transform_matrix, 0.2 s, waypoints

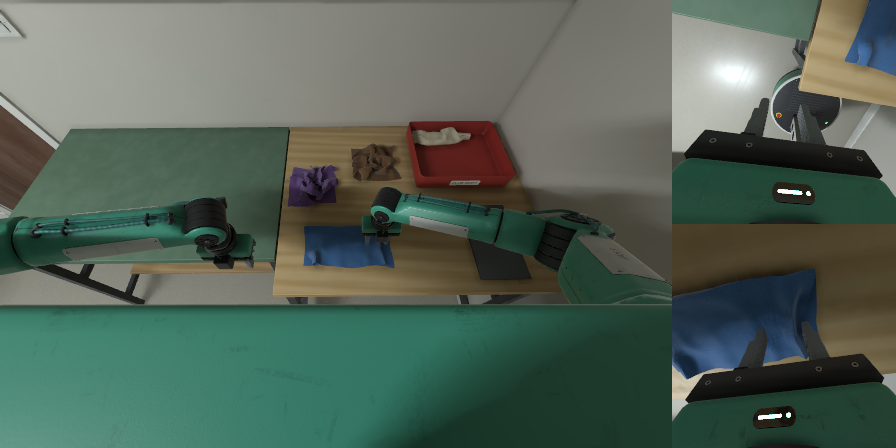R 505 -132 41, 0 0 -100, 0 -100 0, 49. L 371 244 181, 0 1 -100, 1 -100 -1, 41. Base. Head 0 60. Camera 122 1 815, 50 0 -87, 0 -100 0
right matrix: 1.000 0.000 0.003 0.505 0.000 -1.000 -0.002 -0.132 0.003 0.002 -1.000 0.041; gripper: 0.049
left matrix: 1.000 0.005 0.000 0.371 0.005 -1.000 0.008 0.244 0.000 -0.008 -1.000 0.181; gripper: 0.041
base: 0.000 0.000 0.000
head: -0.001 1.046

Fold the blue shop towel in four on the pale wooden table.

right matrix: 1.000 -0.001 0.003 0.505 -0.001 -1.000 -0.002 -0.114 0.003 0.002 -1.000 0.056; gripper: 0.062
left matrix: 1.000 0.005 -0.001 0.371 0.005 -1.000 0.009 0.244 -0.001 -0.009 -1.000 0.181
head: 0.001 1.046
